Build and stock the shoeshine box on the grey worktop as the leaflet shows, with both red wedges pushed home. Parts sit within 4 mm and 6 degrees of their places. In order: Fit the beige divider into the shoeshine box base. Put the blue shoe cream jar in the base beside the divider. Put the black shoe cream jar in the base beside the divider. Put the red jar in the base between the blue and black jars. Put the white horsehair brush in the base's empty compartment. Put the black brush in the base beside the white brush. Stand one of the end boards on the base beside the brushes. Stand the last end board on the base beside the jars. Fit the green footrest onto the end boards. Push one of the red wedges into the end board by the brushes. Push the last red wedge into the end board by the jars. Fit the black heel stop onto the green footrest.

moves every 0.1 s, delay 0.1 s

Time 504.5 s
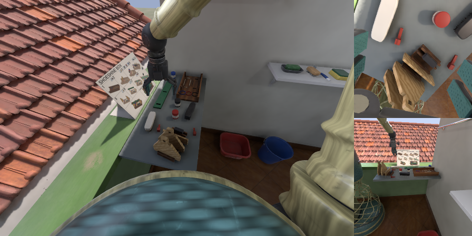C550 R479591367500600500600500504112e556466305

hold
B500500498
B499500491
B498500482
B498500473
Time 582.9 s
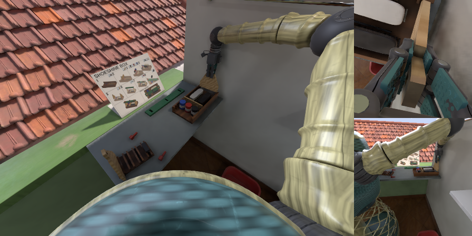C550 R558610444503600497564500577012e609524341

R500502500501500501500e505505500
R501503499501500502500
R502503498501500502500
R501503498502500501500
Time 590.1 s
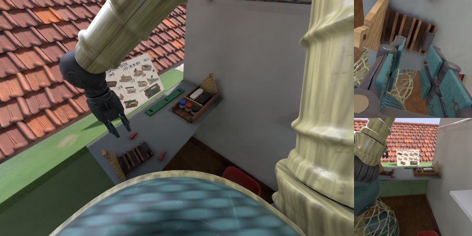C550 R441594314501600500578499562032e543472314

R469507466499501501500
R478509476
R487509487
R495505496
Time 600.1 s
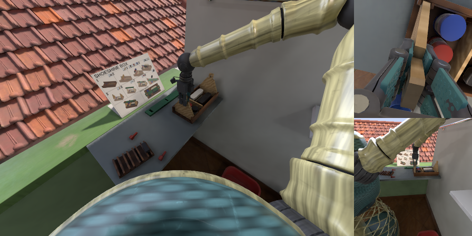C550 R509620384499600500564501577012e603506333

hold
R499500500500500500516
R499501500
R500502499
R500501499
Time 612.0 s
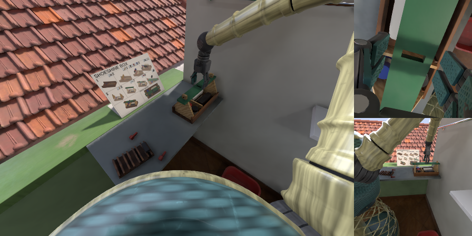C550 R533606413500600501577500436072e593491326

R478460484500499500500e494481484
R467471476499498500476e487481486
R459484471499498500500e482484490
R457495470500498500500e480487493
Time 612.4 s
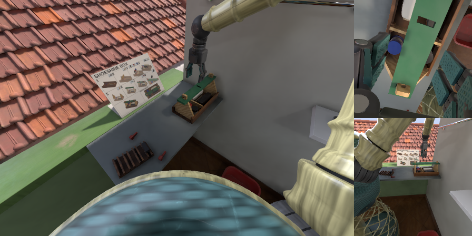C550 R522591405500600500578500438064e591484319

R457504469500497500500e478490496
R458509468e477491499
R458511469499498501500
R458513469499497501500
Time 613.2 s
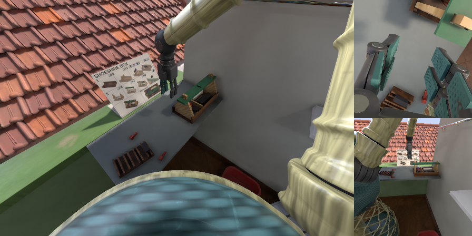C550 R485599378500600501582500443048e568476318

R458513470e467498500
R458513469499498500500e466499500
R458513469499497501500e465500499
R459513469500497501500e465500499
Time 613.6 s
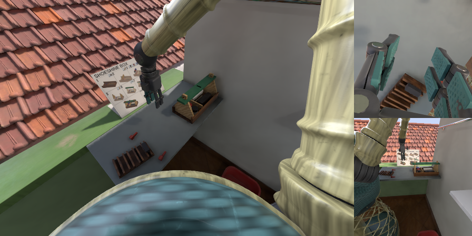C550 R467605364501600500585500447048e552474317

R459513469500498501500e464502498
R459514470500498500500e462503498
R459517470500497500500
R460520471
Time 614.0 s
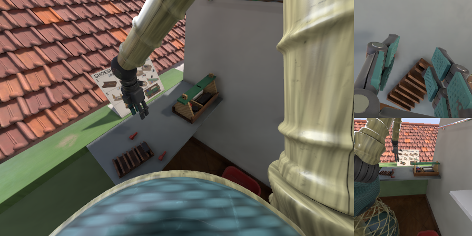C550 R448611351501600501586500450048e535475316

R463525472500498501500
R466528474500498501500e462514501
R472534480500498501500e466519507
R480537486e475524515
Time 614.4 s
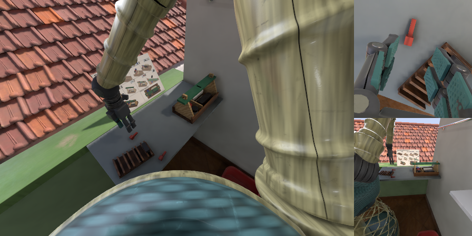C549 R433623339500600501588500452048e516479316

R489530491e485521516
R496519497e491512509
R500508499e496505503
R500502499e499502501
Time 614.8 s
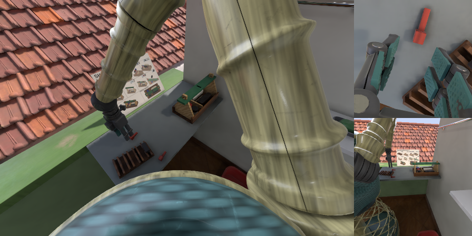C550 R428635336500600500588500453048e508487320

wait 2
R500500500
hold
R500501500
R502509500e501508508
R503518499499499500500e502515515
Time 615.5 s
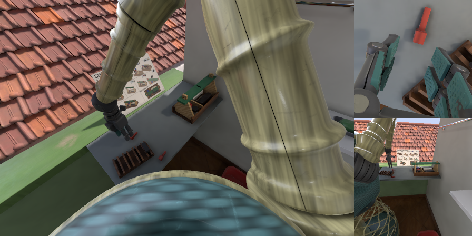C550 R428635336500600500588500453048e507488321

R503524500e496516513
R502525500e490514508
R501519499e492512507
R500512499e497510508
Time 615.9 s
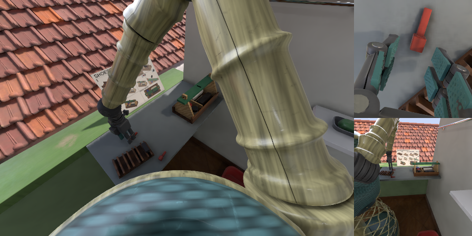C550 R429644336500600499589500454048e506494326

R500506500e502507508
Re504506507
hold
hold
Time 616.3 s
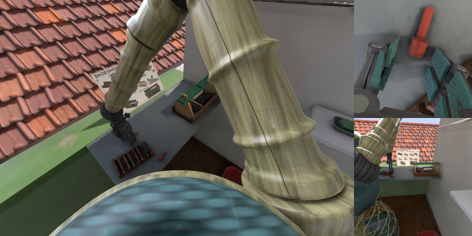C550 R429648336500600499589500454048e506498329

hold
R500500500501500500462
hold
R500500500
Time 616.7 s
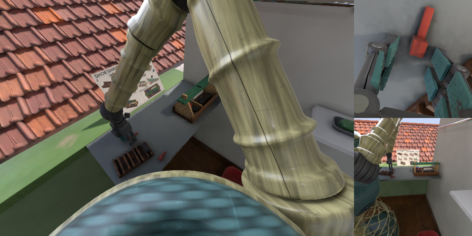C550 R429648336500600500589500454045e506497329

hold
hold
hold
R500500500499500500493
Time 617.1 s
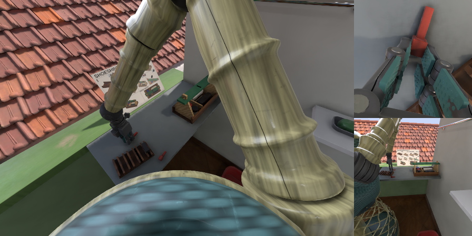C550 R429648336500600500589500454017e506497329

hold
R500500500500500500500
hold
hold
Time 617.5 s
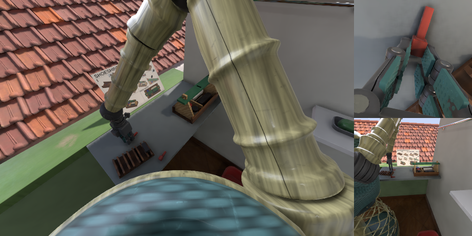C550 R429648336500600500589500454017e506497329

hold
hold
R501490501e509497502
R503479503e517492501
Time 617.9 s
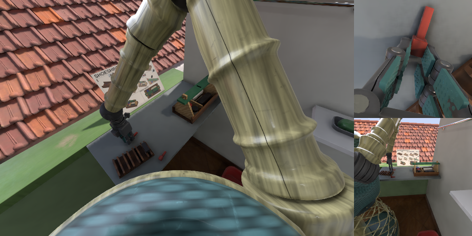C550 R429647336500600500589500454017e506497329

R511469512e528487501
R518465522500501500500e537486503
R524468531500502500500e542490506
R528475536499502500500
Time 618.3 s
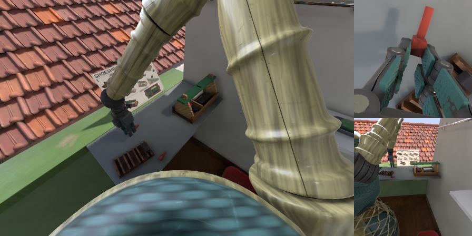C549 R435634343500600500588501453017e518492330

R530480538499502499500
R530483538500502499500e535498507
R531485539501502500500e534500507
R532487539501502500500e534502506
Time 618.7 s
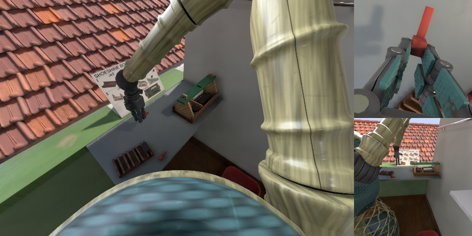C550 R448625360500600500587500450017e536491333

R533488538500502499500e532503505
R534488538500503499500e531503504
R534487536e532502503
R535487535501502500500e531503502
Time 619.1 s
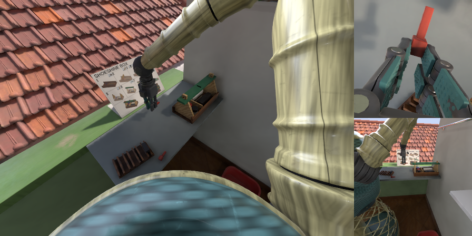C550 R463619376500600500585500447017e551492335

R537487534e531503501
R538487533500502499500e530503500
R539487532500503499500e529503499
R540487531e529503498
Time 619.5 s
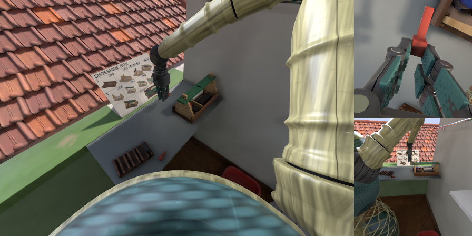C550 R480614391500600500583500445017e565493336

R541487529500502500500e529503497
R542487528500503500500e528503496
R542487526e527503496
R543486525501502499500e527504495
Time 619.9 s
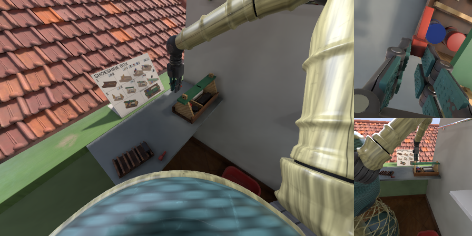C550 R498608404499600500581500442017e578495335

R544487524501502499500e526504495
R545488523500502499500e525504495
R545488522500502499500e524505495
R545490522500502500500e523506494
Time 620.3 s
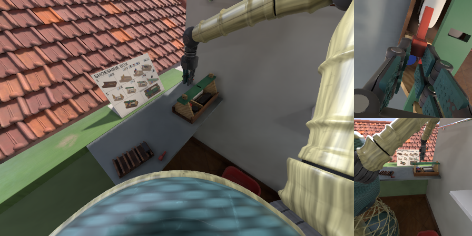C550 R518602415500600500580500440017e591497332

R546493522500503500500e522507495
R546497521e521509497
R542506520500502499500e518511500
R535514517501502499500e514513503
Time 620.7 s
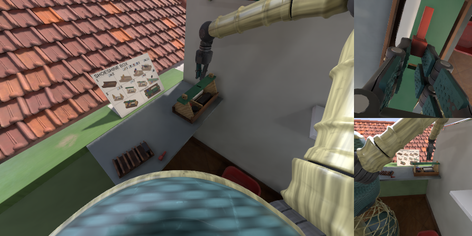C550 R538600424499600500578500437017e601501330

R521517510
R508515504
R500508500
hold
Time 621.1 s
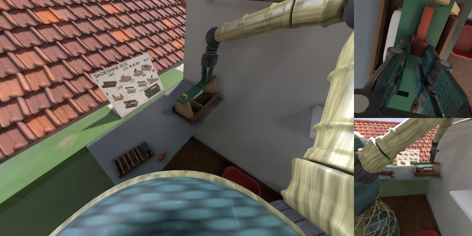C550 R546607428500600500577500436017e605505332

hold
hold
R500500500
hold
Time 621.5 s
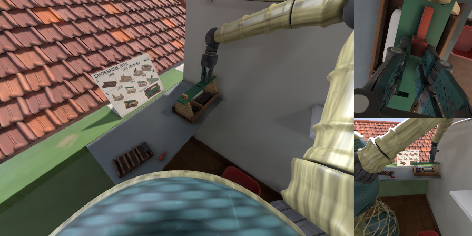C550 R546607428500600501577500436017e605505332

hold
R500499500
R501500502
R502501503
R503501504
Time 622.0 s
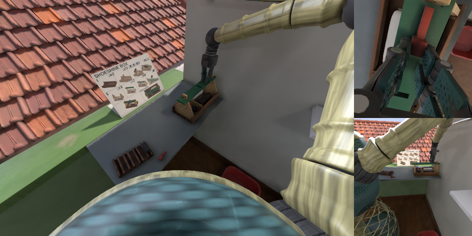C550 R546607429500600501577500436017e605506332

R503501504
R503500504
R503500504
R503500504
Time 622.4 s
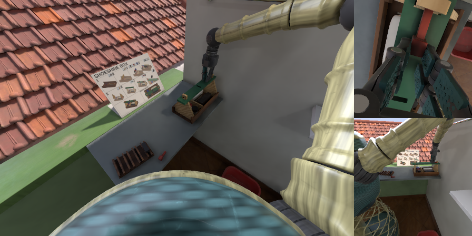C550 R548607430500600500577500436017e605507333

R503500504
R503500504
R503500504
R503500504
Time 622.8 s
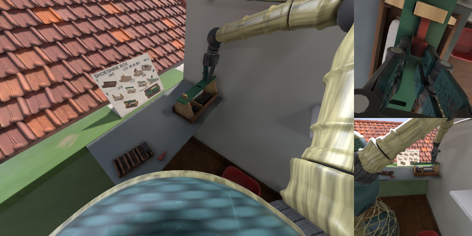C550 R549607432500600500577500436017e605507334

R503500504
R503500504
R503500504
R503500505
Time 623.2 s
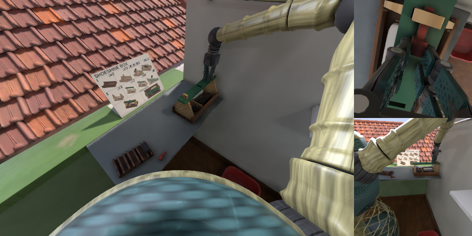C550 R551607434500600500577500436017e605508334

R503500505
R503500505e502505502
R504500504
R504500504
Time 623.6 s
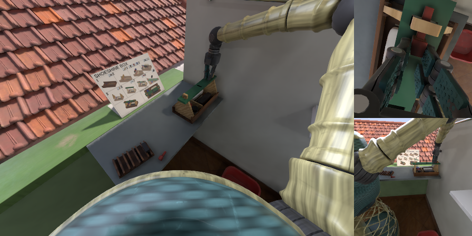C550 R552607436500600500577500436017e605509335

R503500504
R503500504
R503500504
R502500503
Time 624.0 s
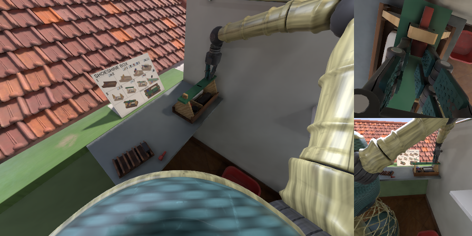C550 R554607437500600500577500436017e605510335

hold
hold
R499500500
R497500497
R496500497
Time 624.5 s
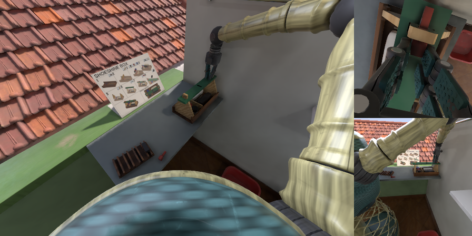C550 R554607437500600500577500436017e605511336

R498500498500500500515
hold
hold
hold
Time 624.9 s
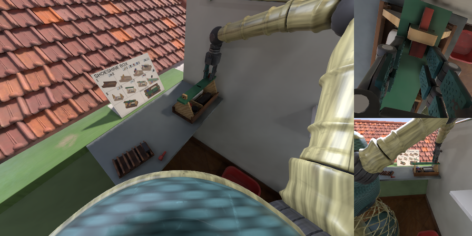C550 R553607437500600500577500436032e605510335

hold
hold
R499490499
R499481498
R496475491e503489491
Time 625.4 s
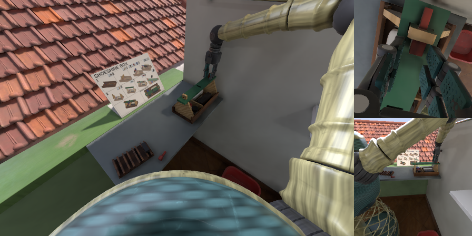C550 R553605436500600500577501436032e605509334

R493475481e506485486
R489483466500499500500e510481480
R484493454500498500500e512480477
R482501449499498500500e512482478
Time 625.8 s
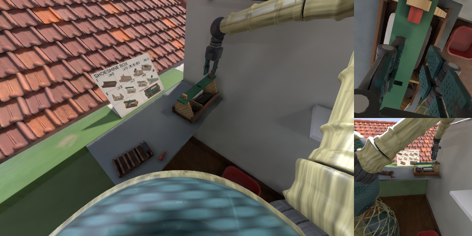C550 R549596425500600501577501437032e608502328

R483506449499498500500e511484480
R483510449e509486481
R482511449499498500500e507488483
R481511450e504489485
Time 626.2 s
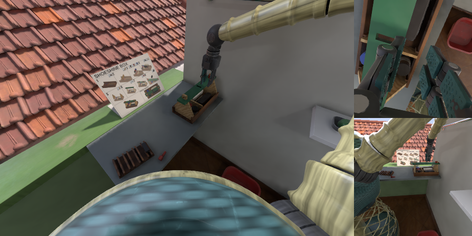C550 R542600403500600501579500439032e612495318

R479511450499498500500e502488486
R478512450e499489489
R477511452499498500500e495488491
R476511453e492488493
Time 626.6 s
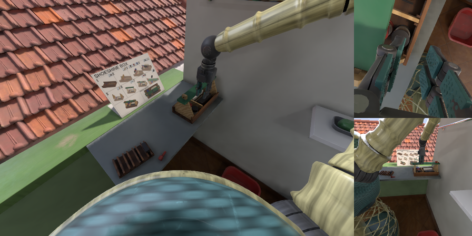C550 R533605381500600500581500441032e613489312

R474512453500498501500e488488495
R472512453e484488497
R471511454499498500500e480488499
R470511456499498500500e475488501
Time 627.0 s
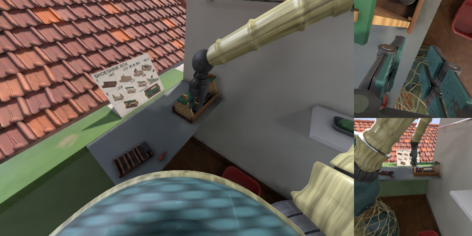C550 R521610360500600501582500443032e607483310

R468512457e471488503
R467512457499498501500e467488504
R466511458e463488504
R464511459500498501500e459489505
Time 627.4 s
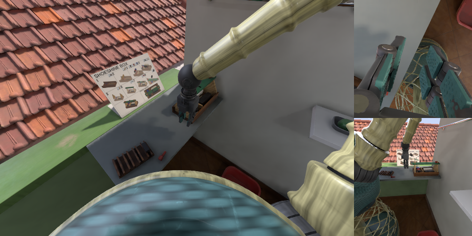C550 R508615341500600500584500445032e593477310

R463512460e454490505
R462512461499498500500e450491504
R462512462e447492502
R462514462499498501500e444494501
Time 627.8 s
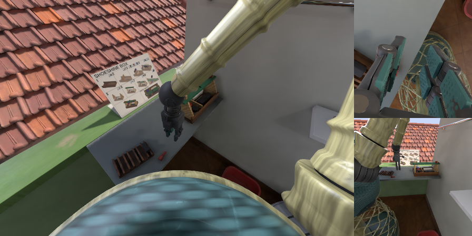C550 R492620324501600500585499447032e572472312

R463517463e441496499
R466521466500498501500e438499498
R470524470e439502497
R480522480e453504498
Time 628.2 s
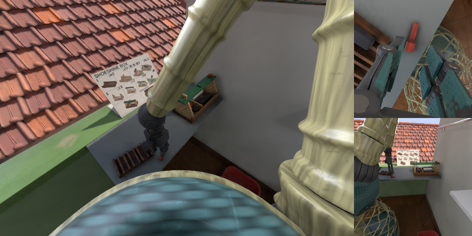C550 R477629309501600501586500449032e545470311

R490517491e471505500
R497509498e487503501
Re498501501
hold
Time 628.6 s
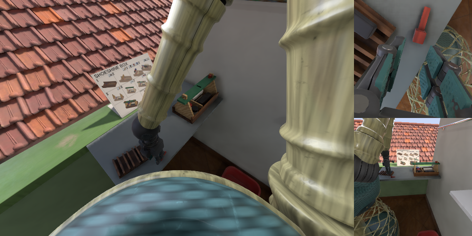C550 R473635305500600500586500449032e530471310

hold
R501509500500499500500
R504519500500498500500
R503524500
